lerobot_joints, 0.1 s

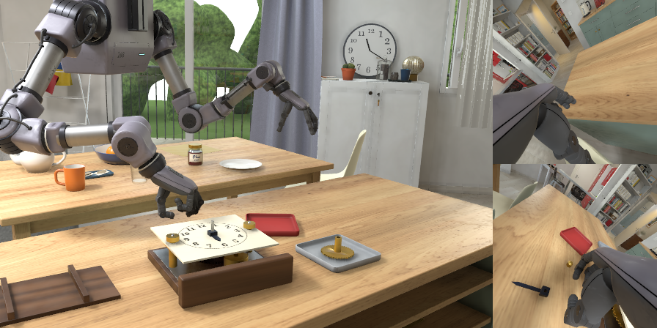R joints -13 40 115 50 -59 -18, 415 -368 901, 2 1 -100, 85 52 2, 15, tips 15 25 108, 23 67 110, 5 44 73, -11 40 65, -27 38 59. L joints 20 2 109 2 -93 1, 549 280 1026, 0 0 -100, -100 0 0, 96, tips 15 12 123, 26 -105 124, 5 -106 125, -16 -106 122, -40 -102 103. Torso joints 537. Base. Camera 889 -1375 1301, -29 93 -23, 95 30 2
{"right_j1.pos": -13.2, "right_j2.pos": 40.1, "right_j3.pos": 115.0, "right_j4.pos": 50.2, "right_j5.pos": -59.5, "right_j6.pos": -18.0, "right_grip.pos": 16, "right_thumb_x.pos": 15.0, "right_thumb_y.pos": 25.4, "right_thumb_z.pos": 108.1, "right_index_x.pos": 22.7, "right_index_y.pos": 67.2, "right_index_z.pos": 110.0, "right_middle_x.pos": 5.0, "right_middle_y.pos": 43.7, "right_middle_z.pos": 73.3, "right_ring_x.pos": -11.3, "right_ring_y.pos": 40.2, "right_ring_z.pos": 65.3, "right_little_x.pos": -27.1, "right_little_y.pos": 37.6, "right_little_z.pos": 59.0, "left_j1.pos": 20.2, "left_j2.pos": 2.0, "left_j3.pos": 109.4, "left_j4.pos": 2.0, "left_j5.pos": -92.6, "left_j6.pos": 0.7, "left_grip.pos": 100, "left_thumb_x.pos": 15.0, "left_thumb_y.pos": 12.0, "left_thumb_z.pos": 123.1, "left_index_x.pos": 25.9, "left_index_y.pos": -105.4, "left_index_z.pos": 124.4, "left_middle_x.pos": 5.0, "left_middle_y.pos": -106.2, "left_middle_z.pos": 125.3, "left_ring_x.pos": -16.1, "left_ring_y.pos": -106.3, "left_ring_z.pos": 121.7, "left_little_x.pos": -39.7, "left_little_y.pos": -102.0, "left_little_z.pos": 103.2, "t1.pos": 536.5, "forward.pos": 0.0, "left.pos": 0.0, "turn_left.pos": 0.0}

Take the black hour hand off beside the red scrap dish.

{"right_j1.pos": -5.6, "right_j2.pos": 44.0, "right_j3.pos": 108.9, "right_j4.pos": 56.4, "right_j5.pos": -62.1, "right_j6.pos": -20.0, "right_grip.pos": 16, "right_thumb_x.pos": 14.9, "right_thumb_y.pos": 25.5, "right_thumb_z.pos": 108.1, "right_index_x.pos": 23.0, "right_index_y.pos": 67.3, "right_index_z.pos": 109.9, "right_middle_x.pos": 5.0, "right_middle_y.pos": 43.8, "right_middle_z.pos": 73.5, "right_ring_x.pos": -11.6, "right_ring_y.pos": 40.3, "right_ring_z.pos": 65.0, "right_little_x.pos": -27.2, "right_little_y.pos": 37.4, "right_little_z.pos": 58.7, "left_j1.pos": 20.2, "left_j2.pos": 2.0, "left_j3.pos": 109.4, "left_j4.pos": 2.0, "left_j5.pos": -92.7, "left_j6.pos": 0.7, "left_grip.pos": 100, "left_thumb_x.pos": 15.0, "left_thumb_y.pos": 12.0, "left_thumb_z.pos": 123.1, "left_index_x.pos": 25.9, "left_index_y.pos": -105.4, "left_index_z.pos": 124.4, "left_middle_x.pos": 5.0, "left_middle_y.pos": -106.2, "left_middle_z.pos": 125.3, "left_ring_x.pos": -16.1, "left_ring_y.pos": -106.3, "left_ring_z.pos": 121.7, "left_little_x.pos": -39.7, "left_little_y.pos": -102.0, "left_little_z.pos": 103.2, "t1.pos": 536.5, "forward.pos": 0.0, "left.pos": 0.0, "turn_left.pos": 0.0}
